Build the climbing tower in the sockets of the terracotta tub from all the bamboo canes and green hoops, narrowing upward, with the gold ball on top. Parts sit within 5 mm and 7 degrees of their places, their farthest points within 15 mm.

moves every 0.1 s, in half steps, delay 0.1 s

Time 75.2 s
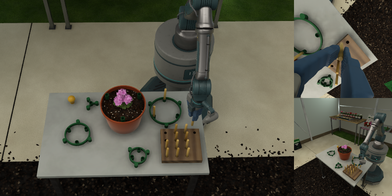C555 R566880488500600500553500415010e567748553

R443516583
R446526579
R454532566
R469538544
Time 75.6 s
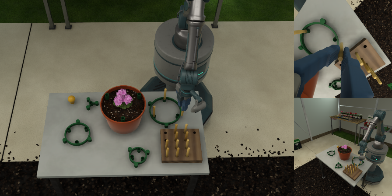C555 R555883505501600500553500415010e561743560

R484534526
R496520512
hold
hold
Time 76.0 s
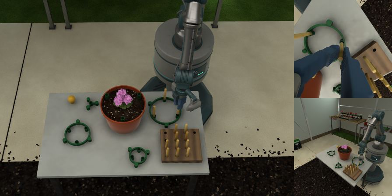C555 R552888509500600501553500415010e558744559

R502508501
R502518501
R502528501
R502532501
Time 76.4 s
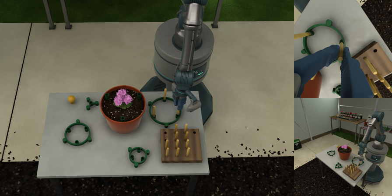C555 R552890509500600501553500415010e558745558

R500530503
R502524501
R502522501
R502522501
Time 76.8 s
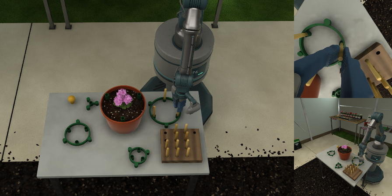C555 R552895509500600501553500415010e558747554

hold
R500510503
hold
hold
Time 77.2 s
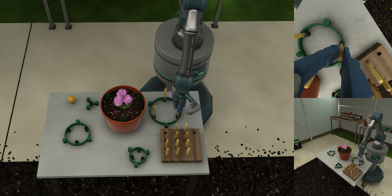C555 R552896509500600501553501415010e558748552

R502506501
R502502501499500502510
R502500501499500502509
hold
R500500503
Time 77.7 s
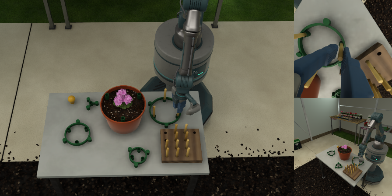C555 R552896509499600500553501415020e558748552

R500498503
R503492500
R504480498
R503458497
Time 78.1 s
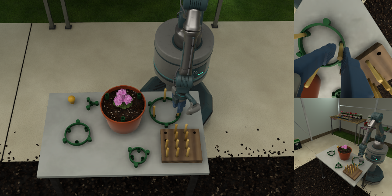C555 R552895509499600500553501415019e558748553

R500436500
R502414501
R502400501
R502394501
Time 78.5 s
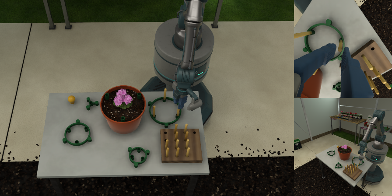C555 R552883508499600500553500415019e560742562

R500394503
R500398503
R500404503
R502420501
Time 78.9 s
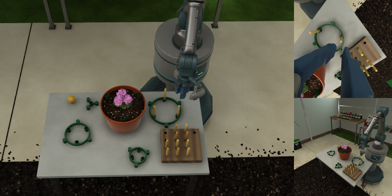C555 R552861508499600500553500415019e562734578

R502438501
R502466501
hold
hold
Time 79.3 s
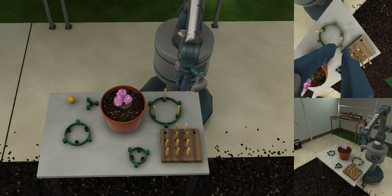C555 R552848508499600500553500415019e563732587

hold
hold
B497494500
B493484500
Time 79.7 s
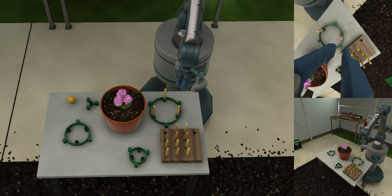C555 R552848508499600500553501415019e563732586

B488472500
B483461500
B479451500
B475444499
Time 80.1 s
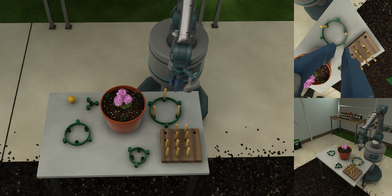C555 R542848508499600500553501415019e552732587

B473439499
B472437500
B473437500
B474440499
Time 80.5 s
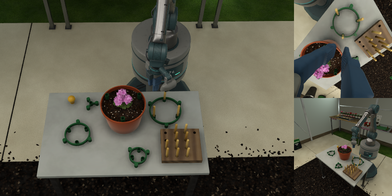C555 R514848508500600500552500415019e526732586

B476445499
R499500504 B479452500
B483461500
B488472500
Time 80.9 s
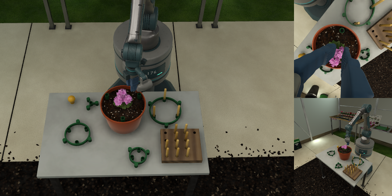C555 R490848507499600500552501415019e501732586

B493484500
hold
hold
hold
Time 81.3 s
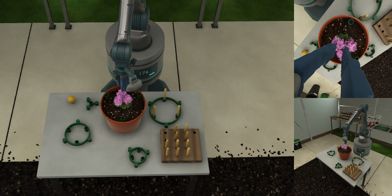C555 R481848507499600500552501415019e492732586

hold
hold
hold
hold
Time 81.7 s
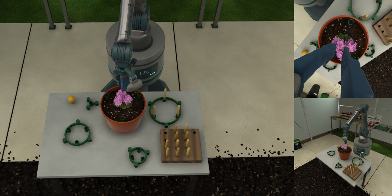C555 R482848507499600500552501415019e492732586

R515492491500498500500
R530484476500494500500
R551490456500490500500
R564506444501488498500
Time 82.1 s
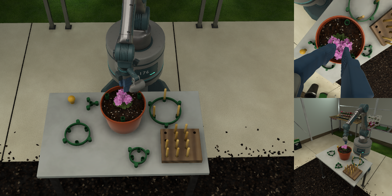C555 R485846504499600500555501416019e493732585

R572522437498486499500
R573532436498486499500
R575538437498486499500
R573546436498486499500
